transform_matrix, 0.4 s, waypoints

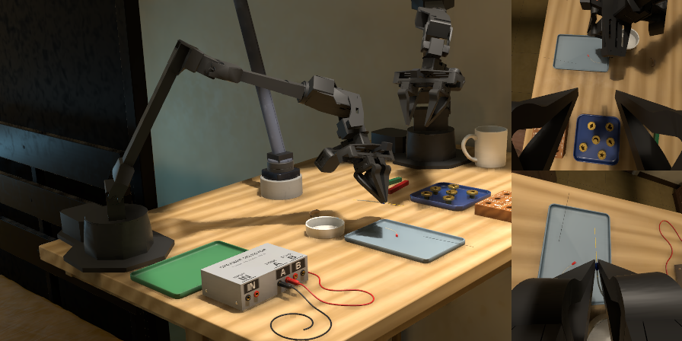R 385 -63 88, 56 -15 -81, 15 -95 28, 3. L 334 105 205, 12 -45 -89, -99 -13 -7, 44. Camera 1412 -1141 565, -77 58 -27, 61 79 -6
right matrix: 0.814 0.154 0.561 0.385 0.281 -0.948 -0.147 -0.063 0.509 0.277 -0.815 0.088; gripper: 0.003
left matrix: 0.085 -0.989 0.120 0.334 -0.885 -0.130 -0.446 0.105 0.457 -0.069 -0.887 0.205; gripper: 0.044

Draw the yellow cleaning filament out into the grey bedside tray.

right matrix: 0.711 0.361 0.604 0.364 0.534 -0.836 -0.129 -0.059 0.458 0.414 -0.787 0.104; gripper: 0.000
left matrix: -0.117 -0.993 0.024 0.351 -0.857 0.089 -0.508 0.080 0.502 -0.080 -0.861 0.199
